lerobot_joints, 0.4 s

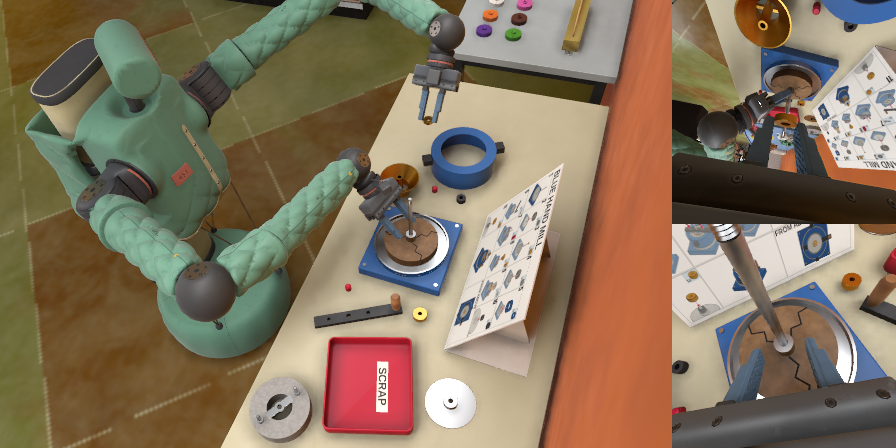R joints 110 25 -106 111 59 -85 -77, 807 9 100, 68 -18 -71, -25 -97 1, 50. L joints 118 55 -104 95 142 -69 125, 795 238 270, 1 -71 -71, 100 1 0, 25. Torso joints 445. Base. Camera 1124 -788 1288, -33 50 -80, 91 40 -12
{"right_j1.pos": 109.8, "right_j2.pos": 24.6, "right_j3.pos": -106.0, "right_j4.pos": 110.6, "right_j5.pos": 59.4, "right_j6.pos": -85.2, "right_j7.pos": -76.6, "right_grip.pos": 45, "left_j1.pos": 118.3, "left_j2.pos": 54.8, "left_j3.pos": -104.3, "left_j4.pos": 94.5, "left_j5.pos": 141.9, "left_j6.pos": -69.1, "left_j7.pos": 125.0, "left_grip.pos": 22, "t1.pos": 444.6, "forward.pos": 0.0, "left.pos": 0.0, "turn_left.pos": 0.0}

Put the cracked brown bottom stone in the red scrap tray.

{"right_j1.pos": 108.3, "right_j2.pos": 24.7, "right_j3.pos": -106.9, "right_j4.pos": 108.9, "right_j5.pos": 57.5, "right_j6.pos": -83.6, "right_j7.pos": -77.2, "right_grip.pos": 45, "left_j1.pos": 118.3, "left_j2.pos": 54.9, "left_j3.pos": -104.3, "left_j4.pos": 94.6, "left_j5.pos": 142.0, "left_j6.pos": -69.1, "left_j7.pos": 125.0, "left_grip.pos": 0, "t1.pos": 444.7, "forward.pos": 0.0, "left.pos": 0.0, "turn_left.pos": 0.0}
